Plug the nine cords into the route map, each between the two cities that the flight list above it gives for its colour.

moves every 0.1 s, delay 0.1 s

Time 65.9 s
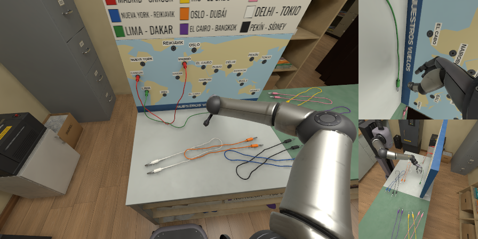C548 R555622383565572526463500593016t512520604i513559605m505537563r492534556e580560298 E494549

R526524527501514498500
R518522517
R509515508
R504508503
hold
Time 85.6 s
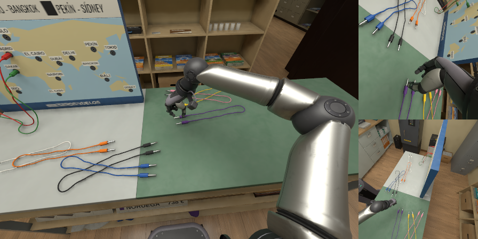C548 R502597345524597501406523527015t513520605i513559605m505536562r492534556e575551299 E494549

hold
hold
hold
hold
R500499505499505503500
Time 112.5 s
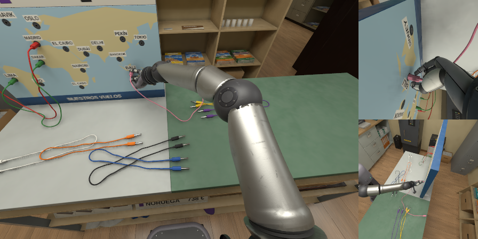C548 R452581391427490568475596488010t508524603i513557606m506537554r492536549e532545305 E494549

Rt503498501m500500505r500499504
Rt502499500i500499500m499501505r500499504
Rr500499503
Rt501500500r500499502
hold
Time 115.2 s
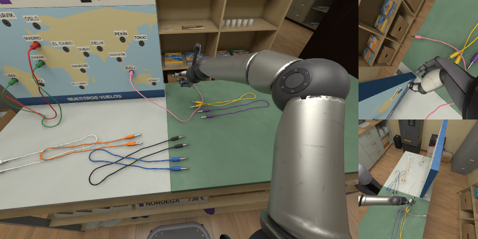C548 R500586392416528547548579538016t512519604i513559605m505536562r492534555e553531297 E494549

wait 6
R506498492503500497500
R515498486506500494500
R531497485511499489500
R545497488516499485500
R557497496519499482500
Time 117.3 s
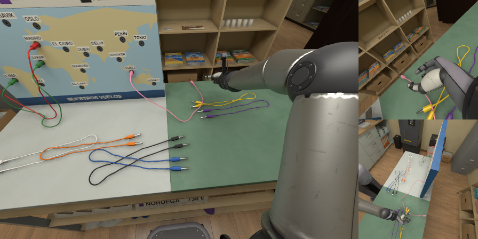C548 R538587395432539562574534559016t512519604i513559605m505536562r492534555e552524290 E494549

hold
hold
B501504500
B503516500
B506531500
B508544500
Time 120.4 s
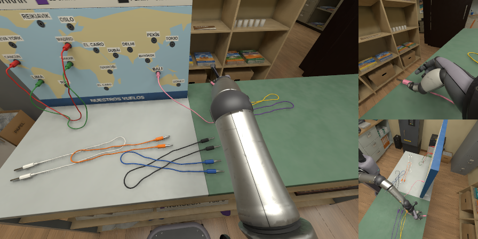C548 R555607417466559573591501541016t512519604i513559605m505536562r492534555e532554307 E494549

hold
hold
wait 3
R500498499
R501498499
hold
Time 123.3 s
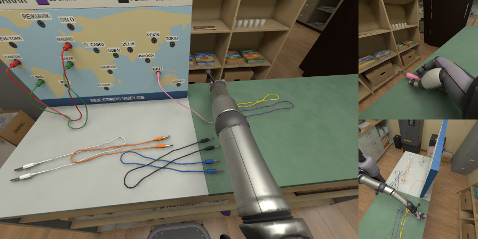C548 R554617425467560573591500541004t513527605i513551607m505536562r492534555e539574311 E494549

Rt501520493i503481492m500500497r500500497
Rt501520493i503481493
Rm500500497r500500498
Rr500500498
Rm500500497r500500498
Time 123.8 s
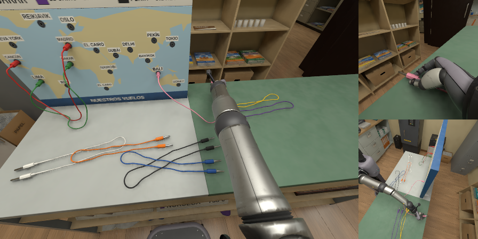C548 R554617425467560573591500541003t514528605i513549606m505537559r492534552e539574311 E494549

hold
Rm500500497r500500498
hold
Rr500500498
Rt500513495i502488495m500500501r500500501
Rt499501498i500500498m500501503r500500504
Rt499493499i499508499m500500504r500499505
Rt499492500i499509500m500500502r500500505
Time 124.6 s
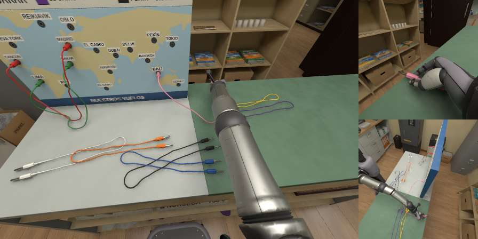C548 R554617425467560573591500541004t513527604i513551605m505537557r492534552e539574310 E494549

Rt499491500i500509500m500500502
Rt499493500i500507500m500500502
Rt499495500i500505500r500501502
R499498499i499500500m500500502
R499494499i500498500
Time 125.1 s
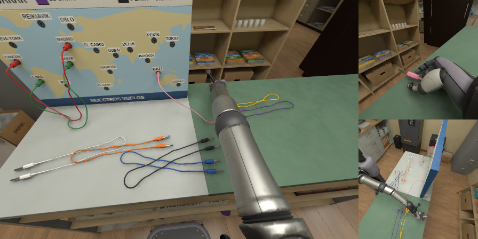C548 R554617425467560573591500541019t513518604i513562605m505537560r492534556e539574310 E494549

R499488499i500497500
R500479494t499501500m500500501
R501473487t500503500r500500499
R501473480
R502478477
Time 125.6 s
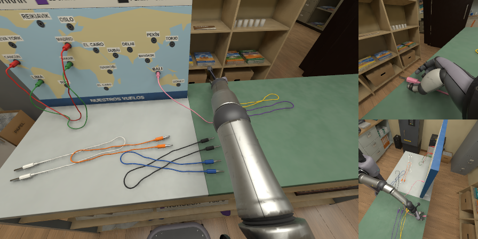C548 R554612423467560573591500541017t512518604i513559605m505537562r492534556e536567310 E494549

R502486482
R501492489
hold
hold
hold
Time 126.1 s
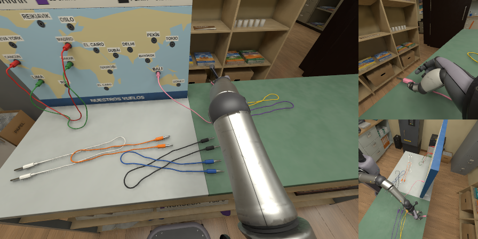C548 R555607418467560573591500541016t512520604i513559605m505537562r492534556e531556308 E494549

hold
R500494491499499500500
R501490482498498500500
R501482472493493501500
R497478468487488502500
R491475472483483503500
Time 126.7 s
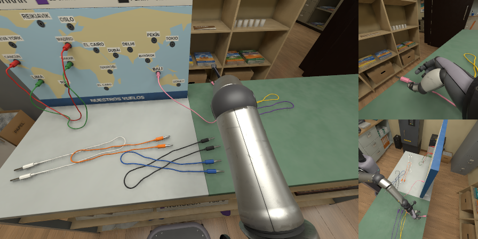C548 R556605412465562570590502544016t512520604i513559605m505537562r492534556e532549306 E494549

R485473480482480503500e577468481
R481472490484481502500e567488486
R483473497488484502500e549501493
R488480500492490501500e528506497
Re513504498
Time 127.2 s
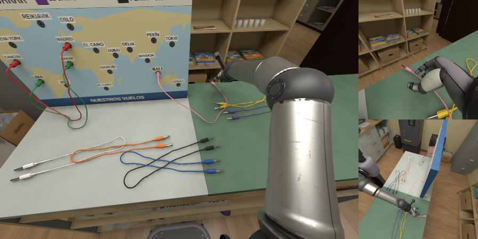C548 R550597406451573547579515560016t512520604i513559605m505537562r492534556e554537300 E494549

hold
hold
hold
hold
B500495500
B501484500
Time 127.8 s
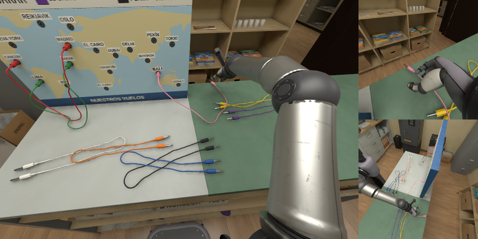C548 R548595406448574542576518563016t512520604i513559605m505537562r492534556e557538300 E494549

R501499499 B502470499
B502463499
B502468499
B501483499
hold
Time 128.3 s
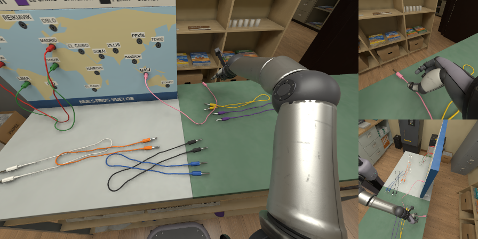C548 R548595406448574542576518563016t512520604i513559605m505537562r492534556e556538299 E494549

hold
hold
hold
hold
hold
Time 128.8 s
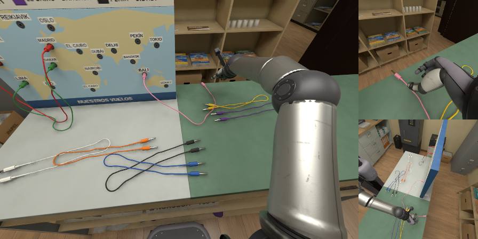C548 R548595406448574542576518563016t512520604i513559605m505537562r492534556e558538300 E494549

hold
R491494499501505500500
R484492501502511500500
R478499508510517498500
R477511515518520496500
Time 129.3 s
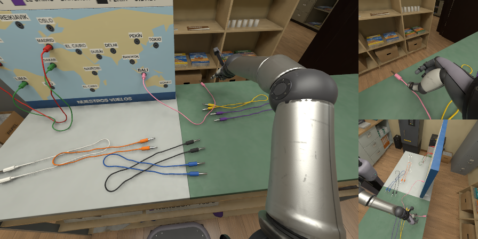C548 R547594406449574544578518560016t512520604i513559605m505537562r492534556e554537300 E494549

R480525519522519495500
R483532520521515496500
R485530516516509498500
R487525512
R491517506
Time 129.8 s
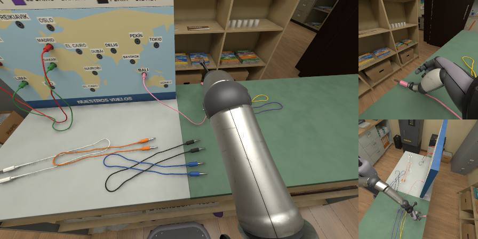C548 R541603413466563570591502542016t512520604i513559605m505537562r492534556e524548304 E494549

hold
hold
hold
hold
hold
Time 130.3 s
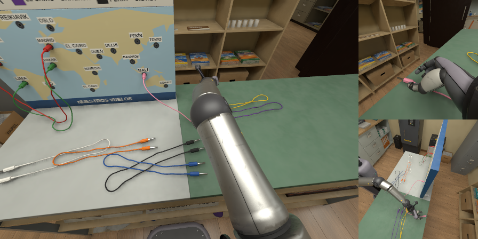C548 R539607415467560573591500541016t512520604i513559605m505537562r492534556e520554305 E494549

R500502506
R500505513501500499500
R501509518
R501512518
R501516514
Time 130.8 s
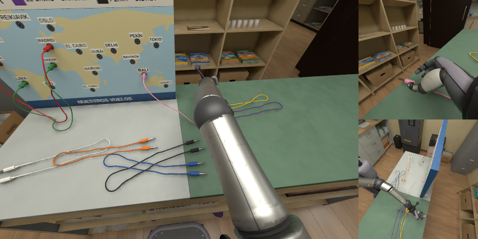C548 R539609419468560573591500541016t512520604i513559605m505537562r492534556e523558307 E494549

R500518509t500502500i500498500
R499518504t500504499i500496499
R499516501t500502500i500498500
Rt500504499i500496499
Rt500500501i500500501
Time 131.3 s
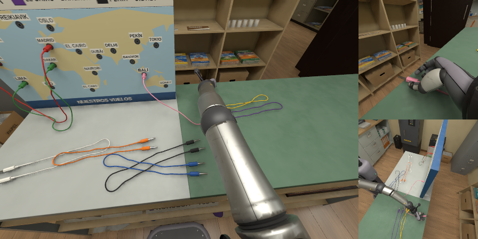C548 R539616423468560573591499541012t513522604i513556605m505537562r492534556e528568309 E494549

Rt500504499i500496499
Rt500501501i500499501
Rt500503500i500496500
Rt500502501
Rt500504500i500495500
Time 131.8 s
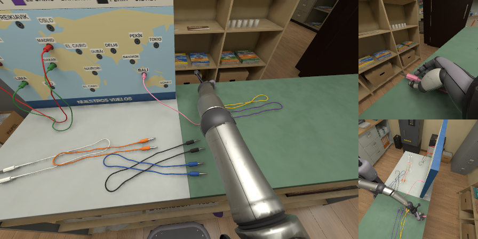C548 R539617423468560573591499541008t513525604i513554605m505537562r492534555e528570309 E494549

Rt500504500i500496500
Rt500501500i500499500
Rt500508498i501493498r500500499
Rt501514495i502487495m500500497r500500497
Rt502518494i503483494
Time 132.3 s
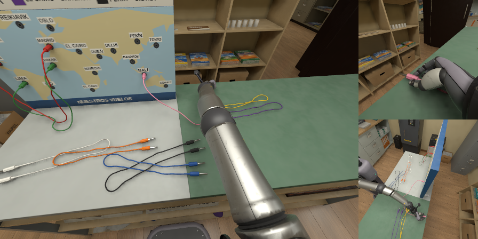C548 R539617423468560573591499541005t513527605i513551606m505537562r492534555e528570309 E494549

hold
R500499499t501511496i502489496m500500497r500500498
Rt500507498i501493498r500500498
Rt500508498m500500497r500500498
Rr500500498
Rm500500498r500500498
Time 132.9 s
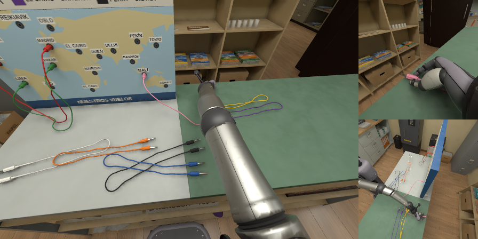C548 R539617423468560573591499541004t513528605i513550606m505537557r492534551e528570309 E494549

hold
R499494497
R500488493m500500499r500501499
R500476486
R500466478499501501500
R497460467493502505500i501491497
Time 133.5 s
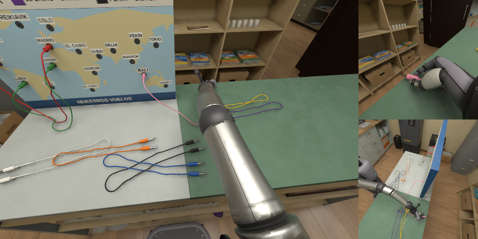C548 R540614421468560573591499541003t512528605i513551606m505537555r492535549e526565308 E494549

R490458457486502510500t501510497i501489496m500500499r500501499
R481460450479502516500t502512496i502488496
R473460446475502521500t502514495i503487495m500501499e544425471
R467460444472503523500t502515495i503485495m500501499r500500499e547439471
R464458444470504523500t502516495i503484494e543452472
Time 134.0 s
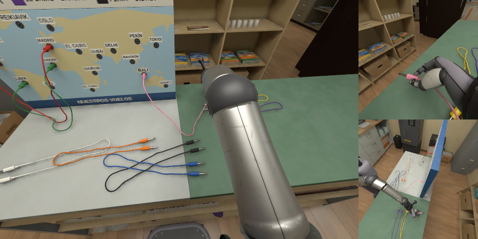C548 R538601408463566566592515536003t512528604i513550605m505537554r492536548e528538300 E494549

R462458443469505522500e533464475
R462459442469506521500t502516494
R462460442469508520500i500484493
R462461442469509519500
R461462443470511518500
